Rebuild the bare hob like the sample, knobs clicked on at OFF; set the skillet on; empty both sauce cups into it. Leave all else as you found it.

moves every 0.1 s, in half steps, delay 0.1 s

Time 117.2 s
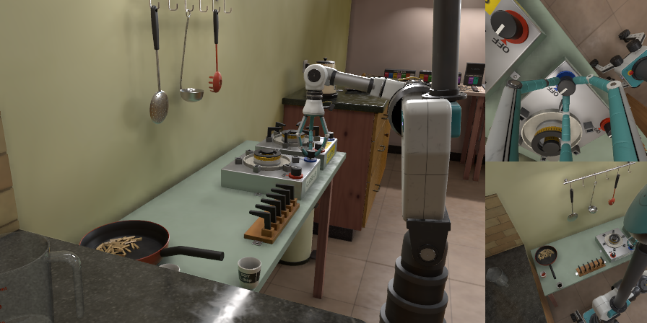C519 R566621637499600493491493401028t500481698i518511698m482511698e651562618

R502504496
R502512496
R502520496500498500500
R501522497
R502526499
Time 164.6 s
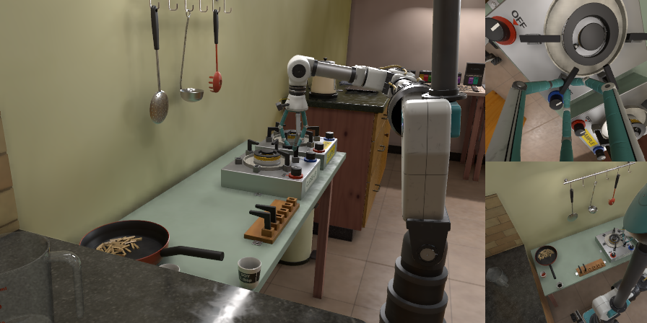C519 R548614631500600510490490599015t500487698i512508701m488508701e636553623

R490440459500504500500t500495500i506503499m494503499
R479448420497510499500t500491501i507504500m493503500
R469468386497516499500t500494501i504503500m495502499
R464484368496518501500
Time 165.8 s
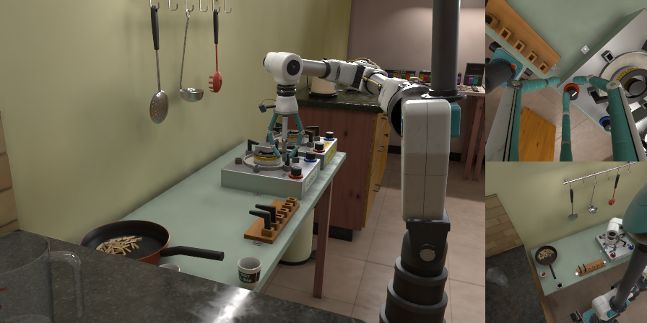C519 R534608579503600504515495599031t500479699i519511700m481511699e606547625

R463520362494518499500e387492476
R464522361494520499500e383492466
R463522362494520499500e379494457
R463526362496520498500e377500451
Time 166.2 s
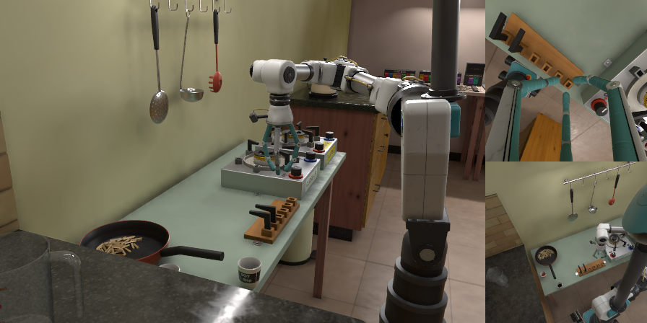C519 R527611556504600502525497597031t500479699i519511700m481511699e586545621

R464530364496518501500
R464532368496518501500
R472534387496516501500
R479534413497512499500
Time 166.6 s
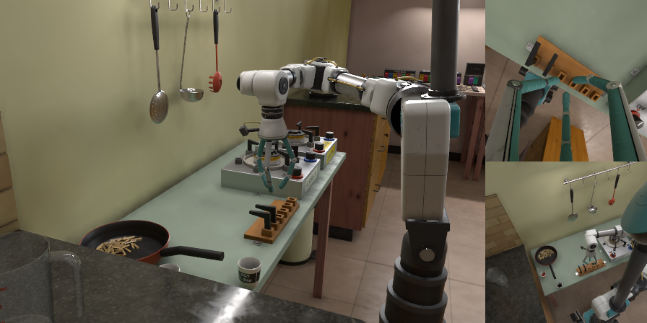C519 R521617534505600499536499593031t500479699i519511700m481511699e564545612

R488524448497508499500
R495512474
hold
hold
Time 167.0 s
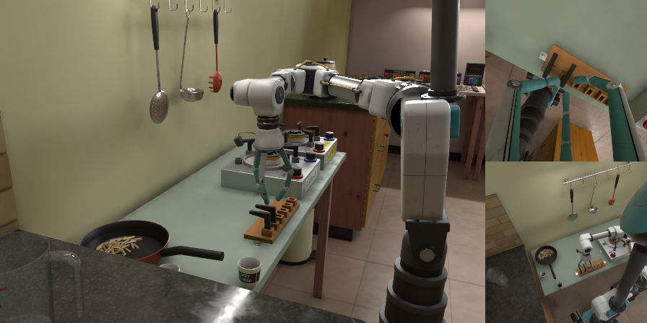C519 R519621525505600498540500592031t500479699i519511700m481511699e555548606

hold
R500512500499500496500
R498528501498502489500
R498540501
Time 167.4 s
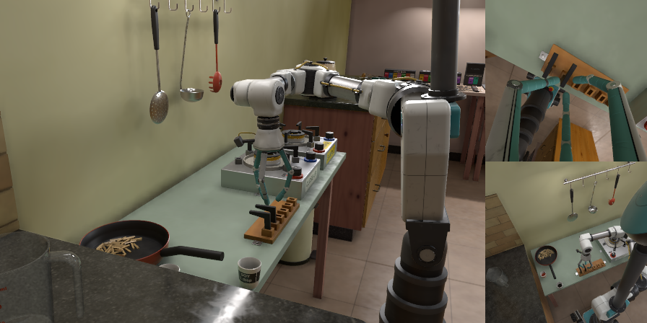C519 R519621525506600497540500592031t500479699i519511700m481511699e555548606

R499542498
R502528496499500498500
hold
hold
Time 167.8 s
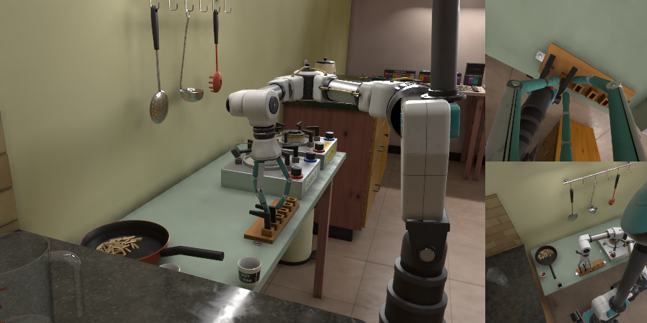C519 R519628525510599496541499591031t500479699i519511700m481511699e554552605

hold
hold
Rt500514498i491494499m510494500
Rt500516496
Rt500516496i493496500m507496500
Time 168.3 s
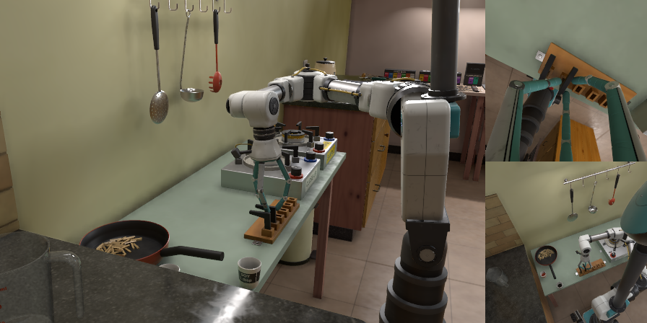C519 R519628525510599496541499591017t500487698i514508699m486508700e554553605

Rt500517495i495496500m505496499
Rt500517494i492493499m507492498
Rt500519493i489488497m509487497
Rt500520492i488484495m511483496
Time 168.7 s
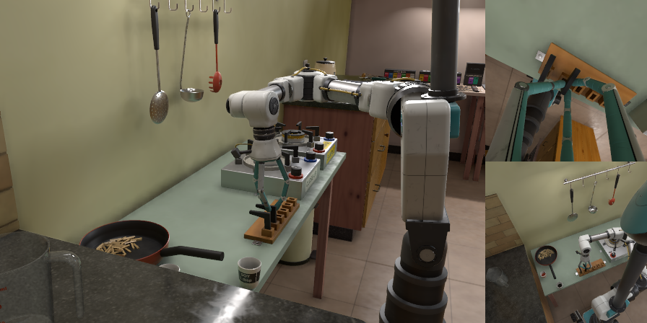C519 R519628525510599496541499591012t500493697i511510701m489510701e554553605

Ri488481493m511479494
Ri490479493m510477493
hold
hold
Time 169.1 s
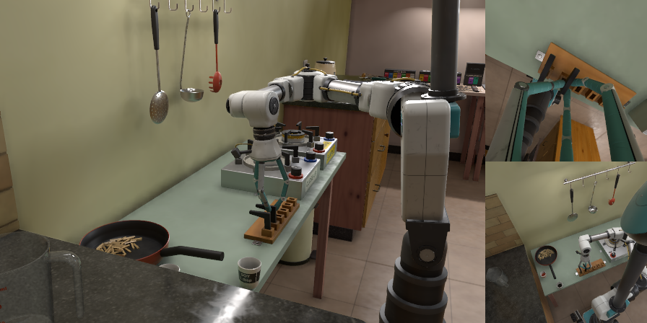C519 R519628525510599496541499591011t500491698i511508701m489508701e554552605

R501480497
R502462499e508476505
R501444509501508502500
R501438523503520501500
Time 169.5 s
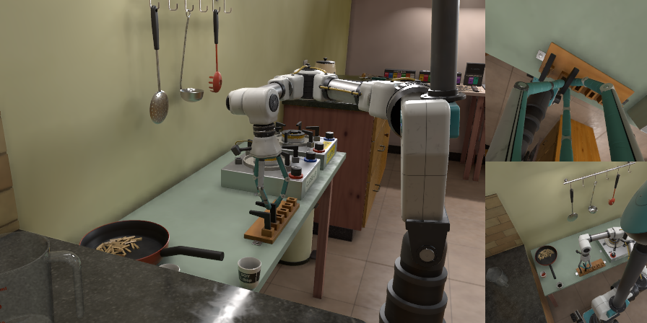C519 R519625525510599496541499591011t500491698i511507701m489507701e554551605

R499444546504532499500
R498452566503540498500
R497462576503546498500
R498468582503548498500
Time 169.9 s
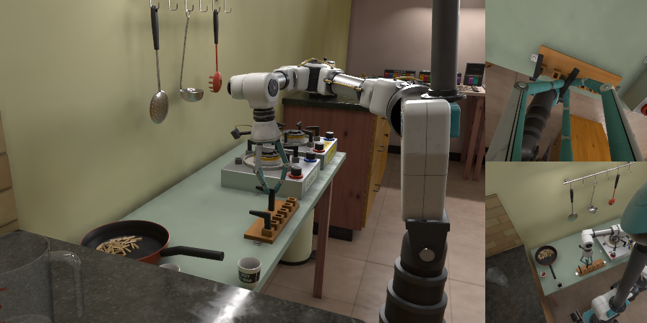C519 R518616533510599496556498583011t500491698i510507701m489507701e559546609

R497472583506548498500
R497474583506548498500
R497474583506548498500
R497476583506548498500
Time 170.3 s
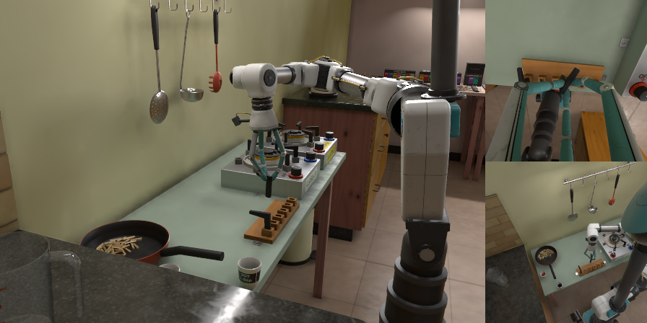C519 R518612547510599496577495564011t500491698i510507701m489507701e570545615

R496478586506548498500e560494526
R495478584506546498500e555492522
R495480584506548498500e554494520
R497480583506548498500e550498518
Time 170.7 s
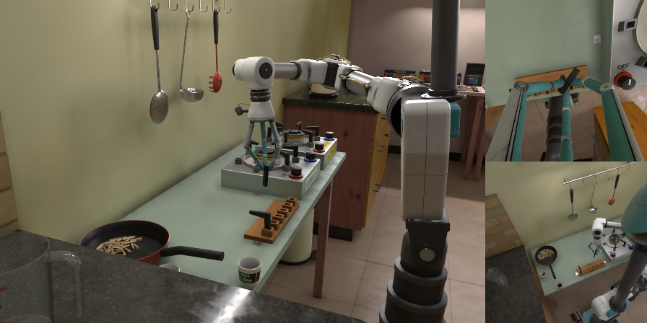C519 R517609562509599496591493541011t500491698i510507701m489507701e579544619

R498482585506548498500e549498516
R496484586507548500500
R496484586506546498500
R496486586506548498500
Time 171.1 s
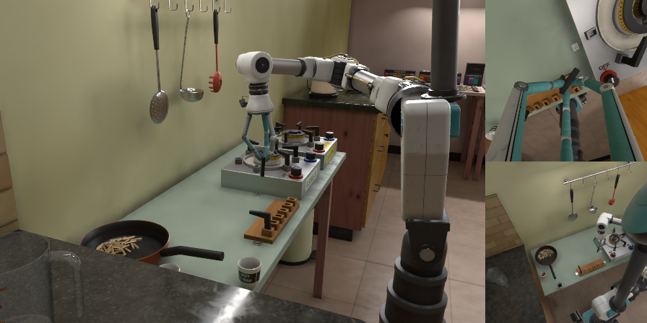C519 R516606577509600496599492514011t500491698i510507701m489507701e586543621

R496486586504548499500
R496490586504548499500
R498492585504548499500
R498496585506546498500
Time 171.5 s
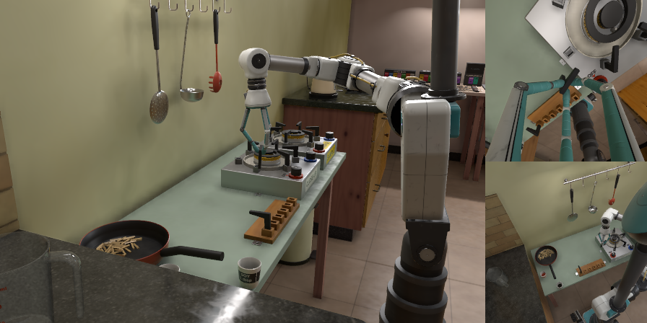C519 R515605591509600496599491486011t500491698i510507701m489507701e592543623

R497504573506542498500
R498510559504536499500
R500510536503524501500
hold
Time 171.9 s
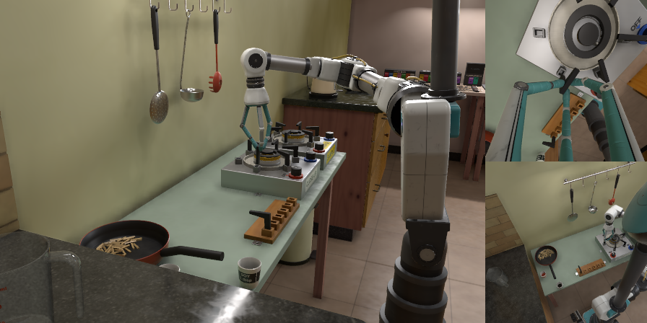C519 R515606604509600496592490463011t500491698i510507701m489507701e595544624

hold
R501496497
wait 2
R499500498494498499500
R497506502489496498500
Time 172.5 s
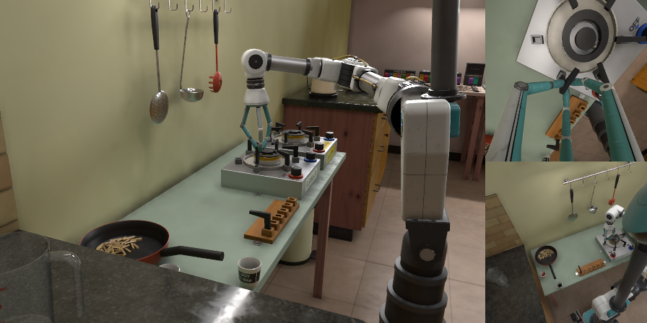C519 R515607605508600496591491460011t500491698i510507701m489507701e596545624

R497514502489496498500
R498520501
R501514497
hold
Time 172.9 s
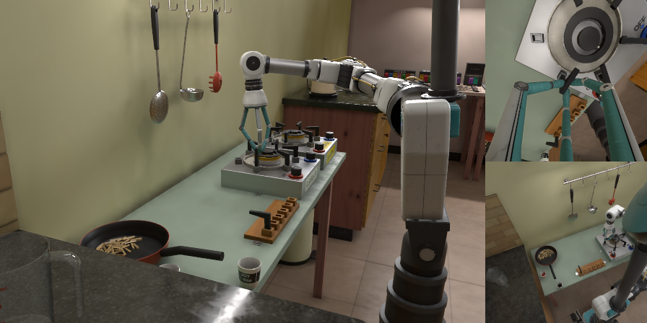C519 R514609605510599491592488462011t500491698i510507701m489507701e595546624

hold
hold
hold
R501512497
R501526497e503502501
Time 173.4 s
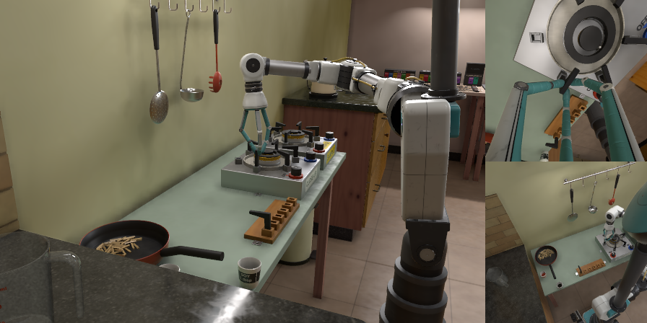C519 R514610605510599491592488463011t500491698i510507701m489507701e595547624

R502526496e506504501
hold
hold
R501498497
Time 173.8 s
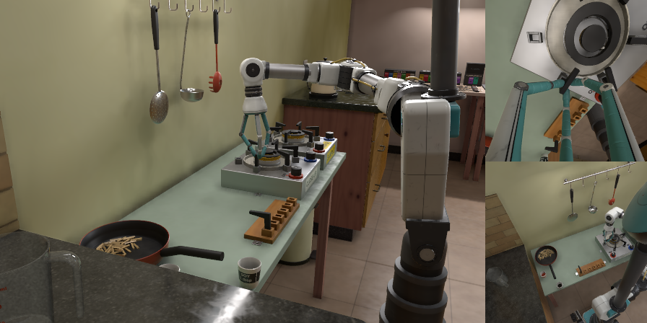C519 R514614605510599491592488463011t500491698i510507701m489507701e596547624

hold
hold
Rt500511496i499499499m501499499
Rt500499500i500499500m500500501
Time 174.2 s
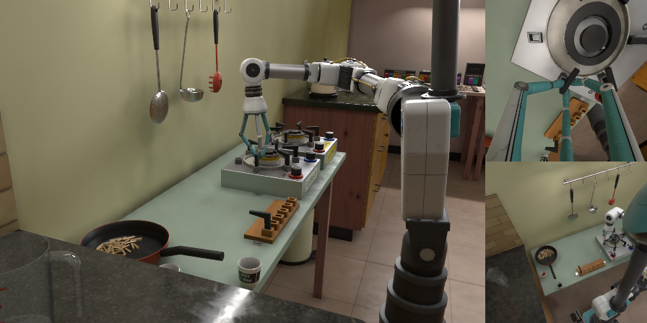C519 R514614605510599491592488463011t500491698i510507701m489507701e595547624

R501496497i501500500m499500500
R501490497t500497501i501499500m499498500
R501470497t500498500i502500500m498499499
R502448492498498501500t500498500i503500500m497500500
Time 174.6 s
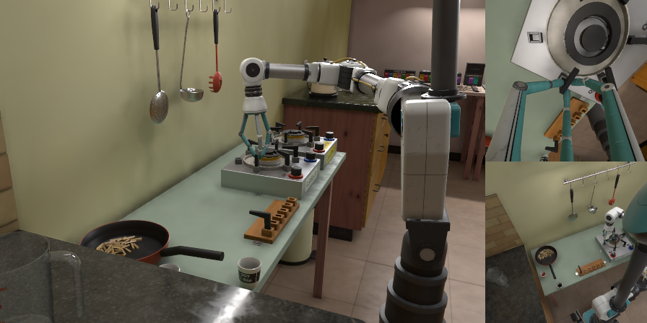C519 R514613605510599491592488463015t500488699i512509702m488509702e595547624

R503444467499486503500t500491500i508503499m491504499
R503458438498470504500t500491500m493503498
R502480411498458504500t500494501i504501499m497502499
R501494399498452504500t500500501i500500499m500500499
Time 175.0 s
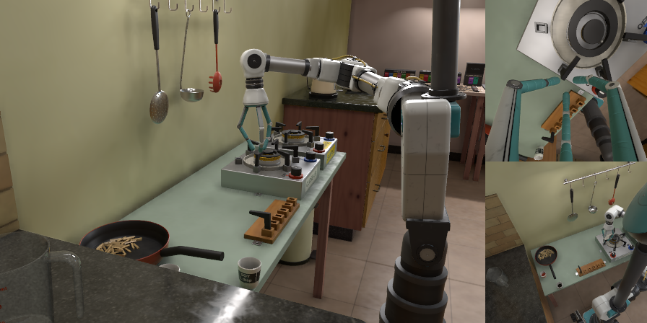C519 R514606600509599491595489472032t500479699i519512701m480511700e595545624

R502502394499450506500t500501501i499499499m501499500
R503508391499450506500e468498492
R503510391497450507500e465496490
R501510392496450505500
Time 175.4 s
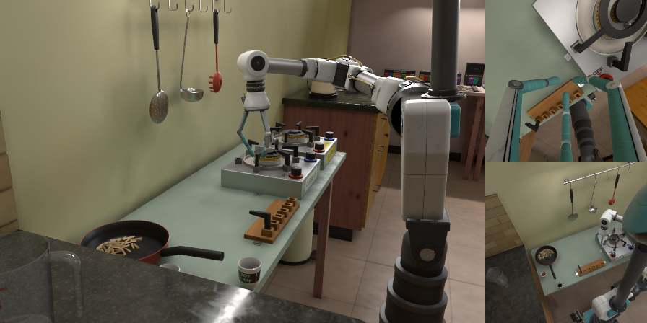C519 R514607583508599493600492499030t500479700i518511700m481511700e590545623

R502512394498450504500
R502514394498450504500
R502514394498450504500
R501514392498450504500
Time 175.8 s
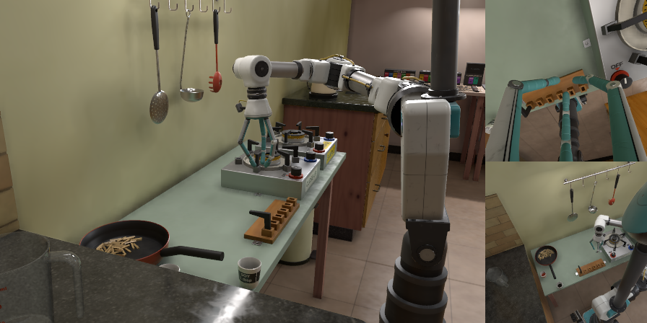C519 R514609565508600494596494528030t500479700i518511700m481511700e582544620

R501514392498448504500
R501516392498448504500e439500473
R502516394498450504500
R502518394498450504500
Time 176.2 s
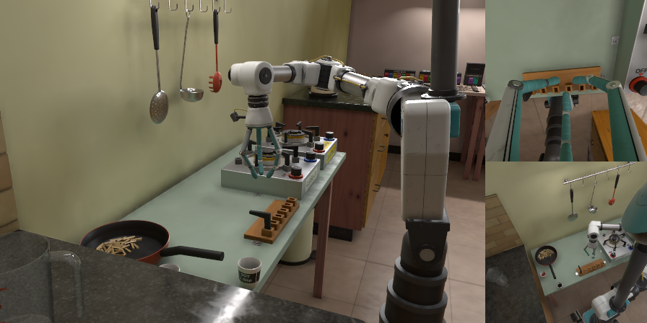C519 R514612548507600496583496555030t500479700i518511700m481511700e571544616

R502518394498450504500
R502520394498450504500
R503522395498450504500
R503524398499450503500
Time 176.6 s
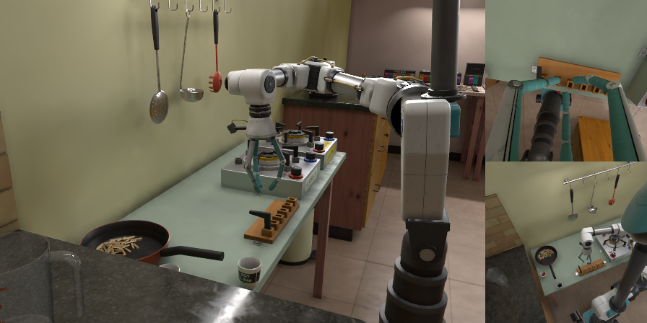C519 R514616531506600497564498577030t500479700i518511700m481511700e559545608

R502526408499454503500
R502526422499462503500e450508456
R501518450499474503500
hold
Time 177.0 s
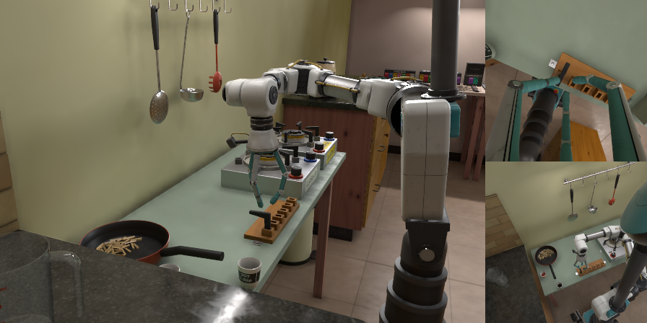C519 R514620517506600498543499590030t500479700i518511700m481511700e548546599

hold
hold
hold
R502512499497502499500
